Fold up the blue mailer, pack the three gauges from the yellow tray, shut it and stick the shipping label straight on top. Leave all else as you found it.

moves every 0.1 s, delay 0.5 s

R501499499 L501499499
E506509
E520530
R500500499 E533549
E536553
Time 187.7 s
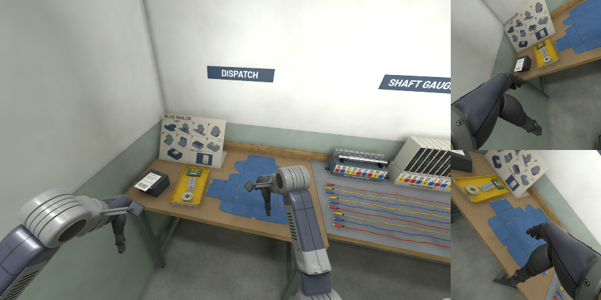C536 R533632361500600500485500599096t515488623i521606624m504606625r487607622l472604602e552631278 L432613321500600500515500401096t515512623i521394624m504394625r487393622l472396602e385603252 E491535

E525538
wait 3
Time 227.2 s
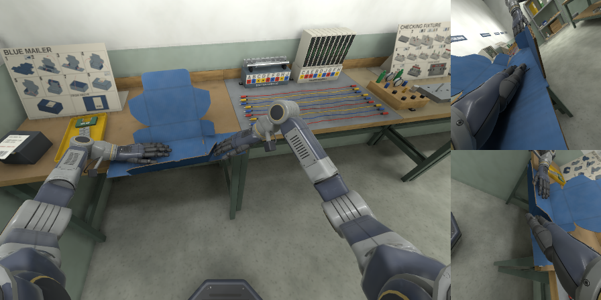C549 R513629356507600499402507518028t556604574i527643597m505652604r482645598l461620589e572606295 L422649362538592511411539477030t555396575i527357597m504347601r482355597l460378587e398598283 E500548

R506501492500505500500m500500499
R517499481500510500500m500499501 Ll499498496
R521498476500511500500e525522479 Ll499498496
R523499478500510501500m501499502e524519478 Lr500502503l499497495
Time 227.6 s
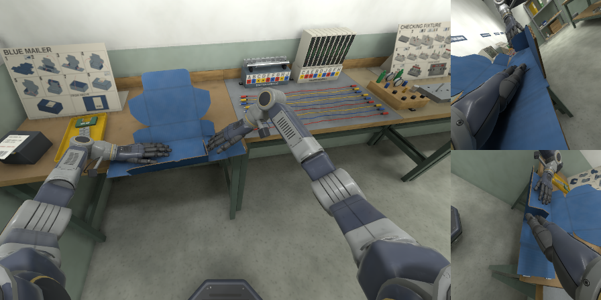C549 R507629365507600500400507503029t556604574i527643597m505654602r482645597l461620588e564597304 L422649362538592511411540477030t555396575i527357597m504347602r482355597l461379588e398598283 E500548

R528501481500506502500 Li500505506l499497497
R532506483501504507500m501500500
R534515482503504514500 Lr500502502
R530523480505506519500 Lr500501501
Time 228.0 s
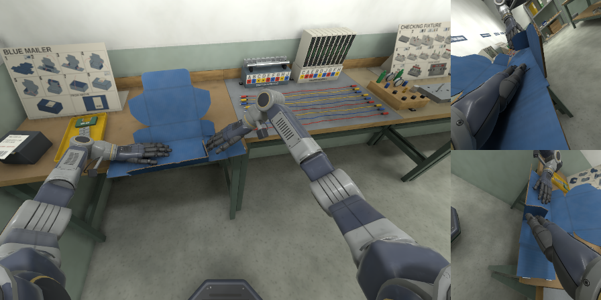C549 R508629363507600499400507507029t556604574i527643597m504654601r483645597l461621588e566599301 L422649362538592511411540477030t555396575i527357597m504347602r483355597l461379587e398598283 E500548

R521528478506510522500 Li500505505r500502501l501501501
R513534479505511521500 Li500504505r501502502
R508539485504509517500 Li500505505
R504542492503505511500 Lm502510511r501503503
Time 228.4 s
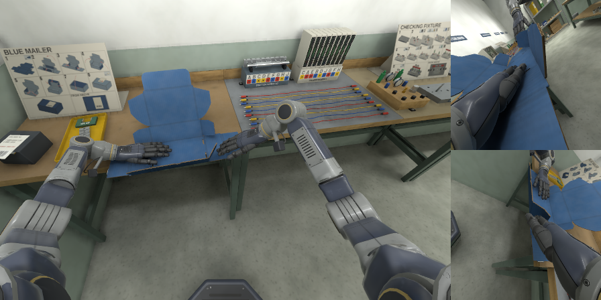C549 R520630355501600500402501518029t556604574i527643597m505653602r483645597l461621588e576609290 L422649362538592511411540477030t555396575i527356597m504346602r482355597l460376584e398598283 E500548

R501542500501502505500 Li500507507r501502503
R500533504 Li501505505m502511511
R499516502 Lm502509509
Lm501509509r500502502
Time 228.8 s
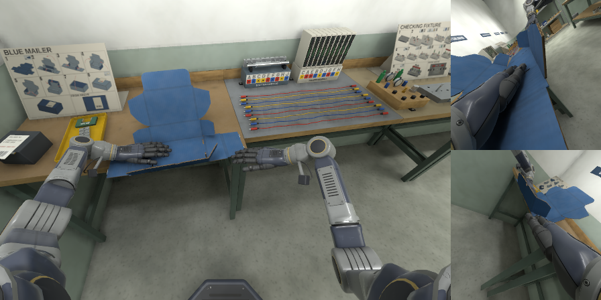C549 R528642346471595510409469529029t556604574i527643597m505653602r483645597l461621588e573625265 L422649362538592511411540477030t555396575i526356597m504346602r482355597l460377585e398598284 E500548

Li500505505m501510510
hold
R500500499
R500500500500501500500
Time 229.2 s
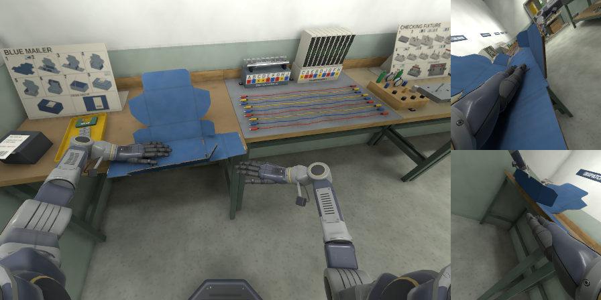C549 R529659346461591514415459533029t556604574i527643597m505653602r483645597l461621588e568629257 L422649363538592511411540477030t555396575i527357597m504346602r483355597l460377585e398598284 E500548

R496500507500506500500 Li500505506
R492500515500511500500
R491498517500512500500
R492495515501511500500
R495490509501507500500 Li500505505
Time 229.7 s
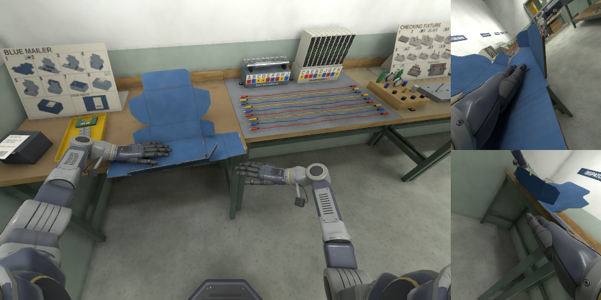C549 R529660346462591514415459533029t556604574i527643597m505653602r483645597l461621588e568629257 L422649363538592511411540477030t555396575i527357597m505346602r483355597l460377585e398598284 E500548

R499485503500503499500 Lr500503502
R501482500
R502481500499500499500 Lm501511509
R502478500499500498500r500499501e509497507 Lr500503503
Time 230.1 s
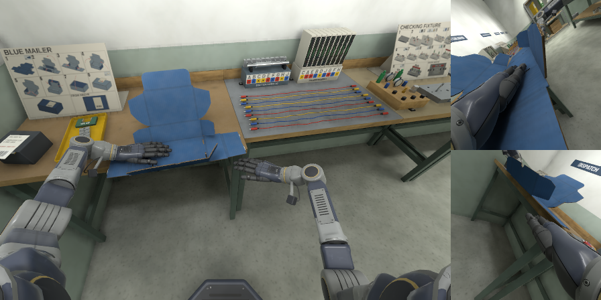C549 R526660351464591519420459544029t556604574i527643597m505653602r483645597l461621588e567630257 L422649363538592511411540477030t555396575i527356597m505346602r483355597l460377585e398598284 E500548

R502474499499500498500r499500500 Lm501511510
R500468498498500497500m499501500 Lm501509509r500502503
R497463498497499496500m499501499
R490464498497498496500 Lr500503504
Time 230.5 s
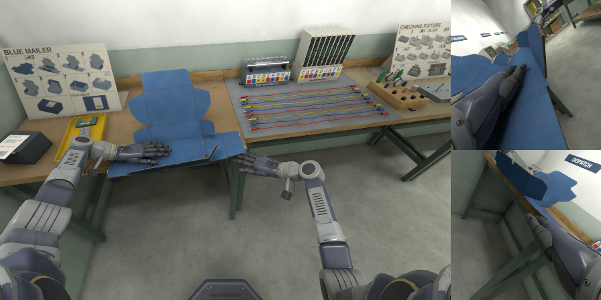C549 R525654353466592522422460549029t556604574i527643597m505653602r483645597l461621588e566630257 L422649362538592511411540477030t555396575i527357597m504346602r482356597l460377585e398598284 E500548

R484466498498497496500m500501499
R478469500498494496500m500503497 Lr500502503
R473473504498490496500 Lm501509510
R468479506497487494500
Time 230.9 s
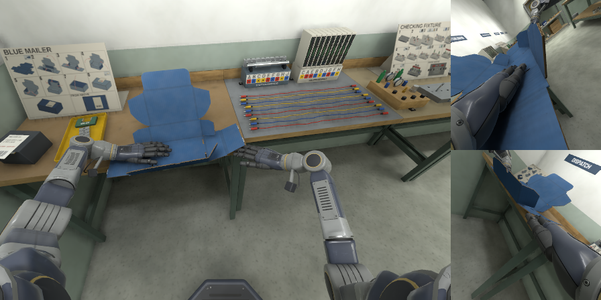C549 R526642353470593519421464550029t556604574i527643597m505653603r482644597l461621588e570628261 L422649362538592511411540477030t555396575i527357597m504347601r482356597l460377585e398598284 E500548

R464485507497486492500m501503496 Lm501510511
R462491509496486489500 Lm501511511r500502502
R461496511495485485500m503502497
R464501511495486483500i495498503m503502497
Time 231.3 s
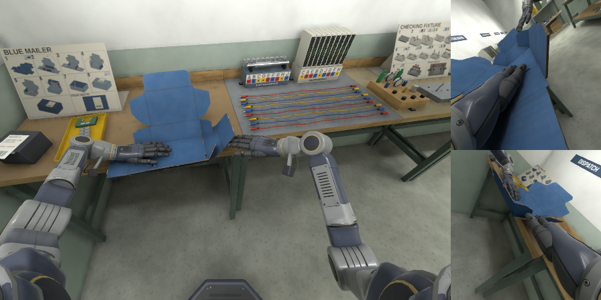C549 R520628353475596514416471547028t556604574i527643597m504652604r482645597l461621588e573623271 L422649362538592511411539477030t555396575i527356597m504347601r482355597l460377585e398598284 E500548

R473503511497490484500m503500498 Lr501502502
R500504501500500498500i498500501m501502496e502497502 Lm502511511
R530505490503513513500m498502496
R547508486504519518500i500500499m497502495
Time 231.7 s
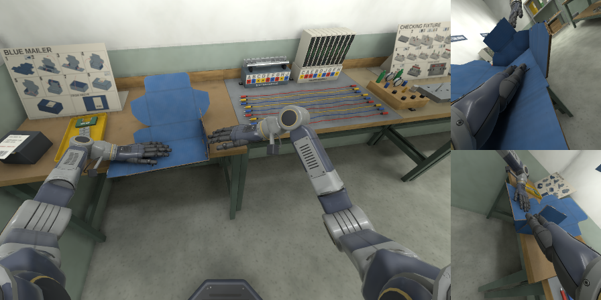C549 R506620355485599505406484529030t556604574i532645595m502654602r482645597l461621588e572611290 L422649363538592511411539477030t555396575i526357597m504346602r482355598l460377585e398598284 E500548

R549510487505519516500i501501498
R546508493503515509500i501500499m499501498
R543502497501510503500m500499502 L499506497i501505506m502511511
R534490484499507498500 L500497495498500506500
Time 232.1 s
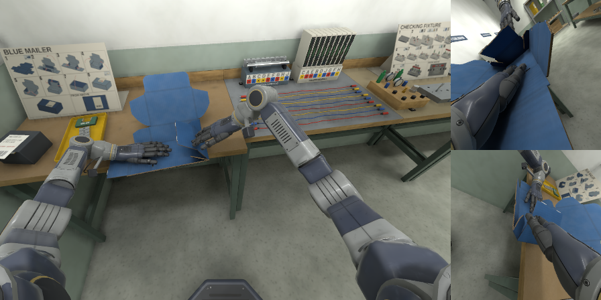C549 R497620358499600501401499516029t556604574i527643597m507653603r482645597l461621588e566600301 L422649362538592511411540477030t555396575i527357597m504346602r482355597l460377585e399598283 E500548

R523477466497506495500 L500485493497499507500
R513465461494508494500l500499500 L500476491497499507500r501500500
R507460468492511494500e513486513 L501471492498499507500i500499498m502508507r500499499
R495461495489515496500 L505469497498498506500i500496495m500496496r500498498
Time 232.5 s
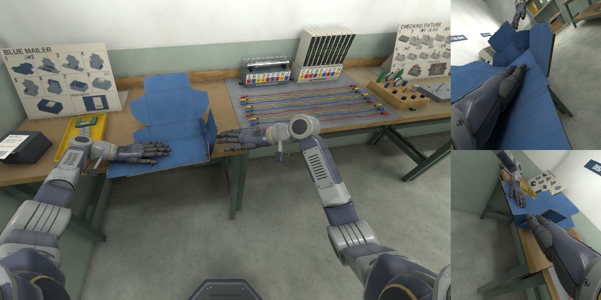C549 R516623354478597510412476540030t556604574i527644596m504655599r482645597l461621588e575618279 L422649363538592511411540477030t555396575i526357597m504347602r482355597l460377585e398598283 E500548

R482465523487518498500l499504495 L510470503496498506500m499492493e492485504
R474467538487519500500 L518474513494498507500i500497497m498491491e498479517
R474469539488519501500 L525479521492498507500m499494494
R484479524493512501500 L528482523491498507500
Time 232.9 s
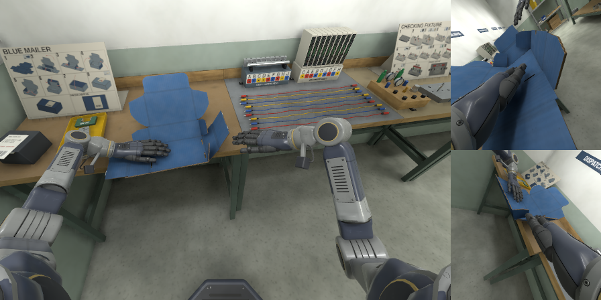C549 R527614343483598509416481551029t556604574i527643597m504653602r482645597l461620589e579619273 L422643360532594509409533474023t555396575i527361602m505356611r483357599l460377585e395598278 E500548

R495492507 L529482522491498507500
R501498499 L530481522492498508500m500499499
L528482522493498507500m500500499
L518489514495498504500m500501500
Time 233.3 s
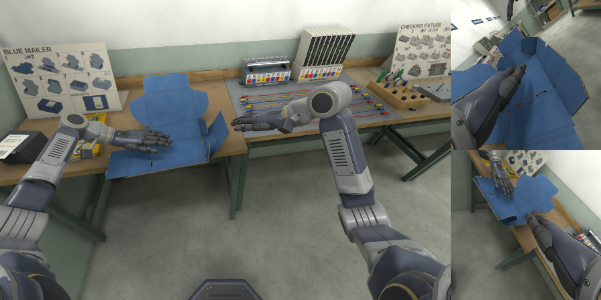C549 R521598348488599495431495573029t556604574i527643597m504653602r482645597l461620589e579605292 L426631362523597504407523470028t555396575i527357597m505350606r483355597l461377585e392592280 E500548

R500500499500501500500 L506496504
R499500499
hold
hold
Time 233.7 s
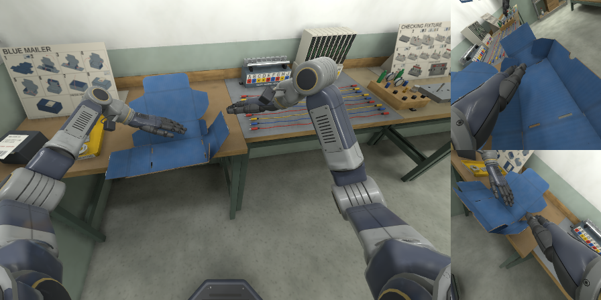C549 R517593354486598489440500580029t556604574i527643597m504653602r482645597l461620589e576598299 L437624372512599491407508465030t555396575i527356597m505346602r483355597l461377585e400581294 E500548

hold
R502500499 L502500499
R502500499
hold
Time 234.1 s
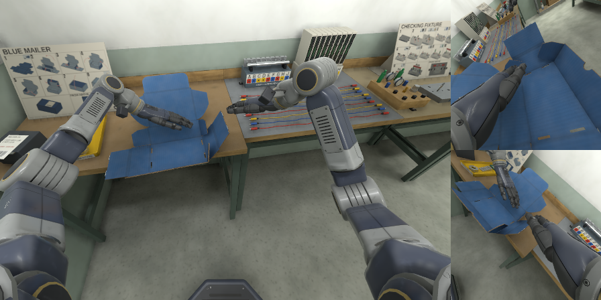C549 R517593354486598490440500580029t556604574i527643597m504653602r482645597l461620589e576598298 L442621375508599486407502463030t555396575i527356597m505347602r483355597l461377585e405577300 E500548

hold
hold
Rt509494503i499496505m500498502r500499501
Rt522470519i499488513m501489511r501483514l500496503
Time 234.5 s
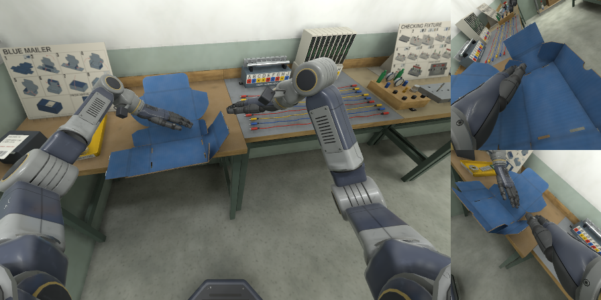C549 R517593354486598490440500580029t556604574i527643597m504653602r482645597l461620589e576598298 L442621376508599486407503463030t555396575i527356597m505347602r483355597l461377585e404577300 E500548

Rt515441537i498473522m501476518r504431520l505464516
R501499498t483417545i498472520m502463519r507403487l514429500
Rt445416531m501466512r507424452l516429468
Rt446442512i499487506l506460459
Rt470470499r501495478l506491473
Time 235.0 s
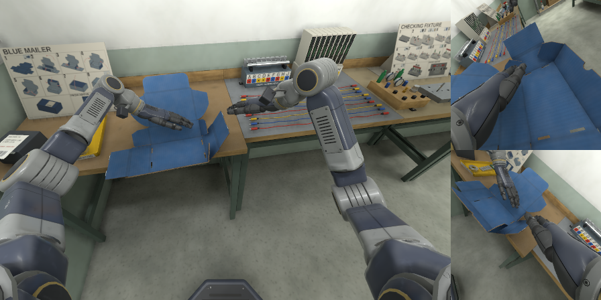C549 R517593354486598490440500580031t561600576i527641600m505652603r482643599l461620589e576598298 L442621376508599486407503463030t555396575i527356597m505347602r483355597l461377585e405577300 E500548

Rt487489497r500499494l503501490
Rt494496499r500500497l501501495 B500500501
B503502508
Rl501500499 B510506523
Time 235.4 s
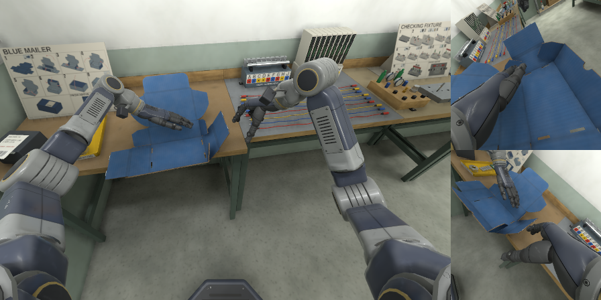C549 R517593354486598490440500580090t538506626i524611622m506611625r490541579l473540578e576598298 L442621376508599486407503463030t555396575i527356597m505347602r483355597l461377585e405577300 E500548

B517510541
L497502502500500500500 B522513555
B525515562
B527516564
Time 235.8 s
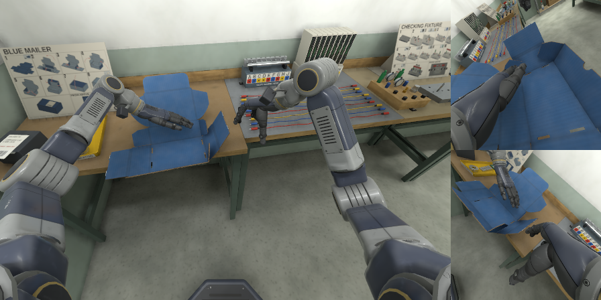C549 R517593354486598490440500580096t516488623i524606624m506607625r490540566l478539560e576598298 L442621376508599486407503463030t555396575i527356597m505347602r483355597l461377585e405577300 E500548

B525515560
B521513552
B515509538
B508505521
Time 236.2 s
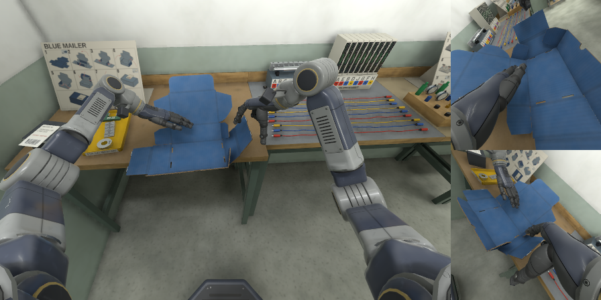C549 R517594355486598490440500580096t515488623i524606624m506607625r490540566l479539560e578598295 L442621376508599486407502463030t555396575i527356597m505347602r483355597l461377585e407577301 E500548

hold
hold
hold
hold
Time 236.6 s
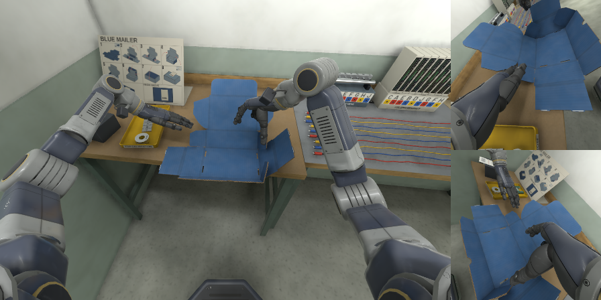C549 R518593354486598489440500580096t515488623i524606624m506607625r490540566l479539560e579598295 L442621375508599486407503463030t555396575i527356597m505347602r483355597l461377585e407577300 E500548

hold
hold
hold
hold
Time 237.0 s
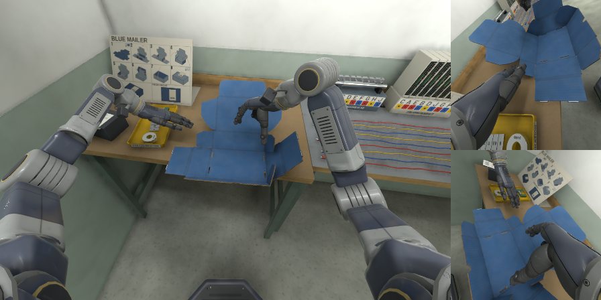C549 R518593354486598490440500580096t515488623i524606624m506607625r490540566l479539560e576598299 L442621376508599487407502463030t555396575i527356597m505347602r483355597l461377585e404577300 E500548

hold
hold
hold
hold
